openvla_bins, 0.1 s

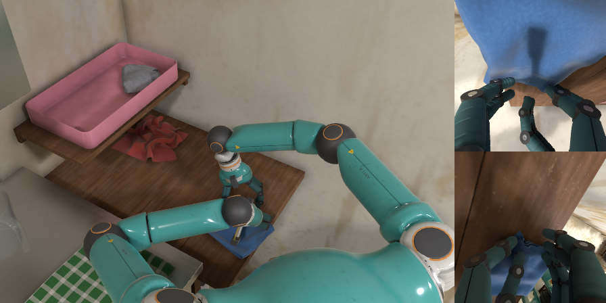R 58 148 1307, 32 77 56, 95 -23 -23, 41, tips 0 -30 146, 12 28 147, -12 28 146. L 68 179 1276, 20 18 96, -90 -35 25, 49, tips 0 34 145, 12 -32 146, -12 -33 147. Base. Camera 1848, 2 -73 -68

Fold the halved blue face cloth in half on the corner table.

128 128 128 128 128 128 85 128 128 128 128 128 128 128 128 128 127 128 128 123 133 122 100 128 128 128 128 128 128 128 128 128 128 128 128
